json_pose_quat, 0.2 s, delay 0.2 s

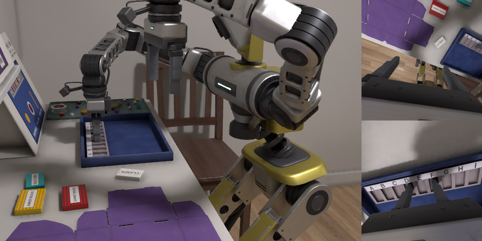R 448 -154 21, 0 0 -100, -17 -98 0, 49. L 378 205 262, 0 0 -100, 0 -100 0, 110. Base. Camera 674 960 456, -39 -86 -33, -92 40 2
{"right": {"position": [0.448, -0.154, 0.021], "rotation": [0.001, 0.996, -0.088, 0.000], "gripper": 0.049}, "left": {"position": [0.378, 0.205, 0.262], "rotation": [0.000, 1.000, 0.000, 0.000], "gripper": 0.110}, "base": [0.000, 0.000, 0.000]}

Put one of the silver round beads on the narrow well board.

{"right": {"position": [0.427, -0.184, 0.065], "rotation": [0.001, 0.996, -0.088, 0.001], "gripper": 0.019}, "left": {"position": [0.378, 0.205, 0.263]}}
